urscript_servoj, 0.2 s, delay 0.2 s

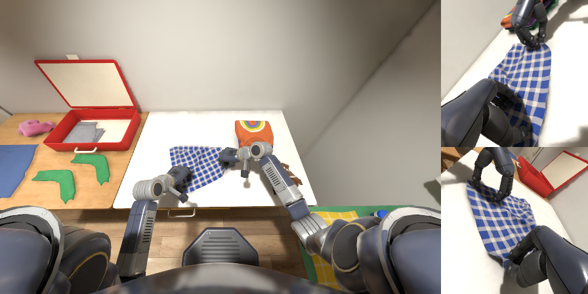R joints 34 21 -58 85 51 -66 -51, 455 -20 775, 4 12 -99, 35 93 12, 0, tips 16 36 122, 21 48 125, 5 47 125, -12 47 122, -28 48 109. L joints -10 -19 11 115 21 -60 -28, 371 162 776, 6 -2 -100, -91 40 -6, 45, tips 16 -15 124, 21 -75 126, 4 -75 125, -13 -76 121, -28 -78 109. Torso joints 579. Base. Head 0 54. Camera 104 0 1430, 58 0 -81, 0 -100 0
servoj([0.5997, 0.3645, -1.0089, 1.4837, 0.8840, -1.1541, -0.8898]) # right
rq_move(255) # right
set_thumb([0.016, 0.036, 0.122]) # right
set_index([0.021, 0.048, 0.125]) # right
set_middle([0.005, 0.047, 0.125]) # right
set_ring([-0.012, 0.047, 0.122]) # right
set_little([-0.028, 0.048, 0.109]) # right
servoj([-0.1679, -0.3298, 0.1884, 2.0108, 0.3672, -1.0435, -0.4827]) # left
rq_move(136) # left
set_thumb([0.016, -0.015, 0.124]) # left
set_index([0.021, -0.075, 0.126]) # left
set_middle([0.004, -0.075, 0.125]) # left
set_ring([-0.013, -0.076, 0.121]) # left
set_little([-0.028, -0.078, 0.109]) # left
set_torso([0.579])
set_base([0.000, 0.000, 0.0000])
set_head([0.0010, 0.9500])

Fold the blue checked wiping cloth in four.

servoj([0.5976, 0.3650, -1.0089, 1.4728, 0.8862, -1.1511, -0.8939]) # right
set_thumb([0.019, 0.064, 0.107]) # right
set_index([0.019, 0.027, 0.115]) # right
set_middle([0.005, 0.036, 0.119]) # right
servoj([-0.1682, -0.3107, 0.1956, 2.0437, 0.3494, -1.1208, -0.4679]) # left
rq_move(168) # left
set_thumb([0.016, -0.027, 0.123]) # left
set_index([0.021, -0.068, 0.124]) # left
set_middle([0.004, -0.072, 0.124]) # left
set_ring([-0.013, -0.069, 0.121]) # left
set_little([-0.028, -0.071, 0.109]) # left
set_base([0.000, 0.000, 0.0001])
set_head([0.0029, 0.9497])
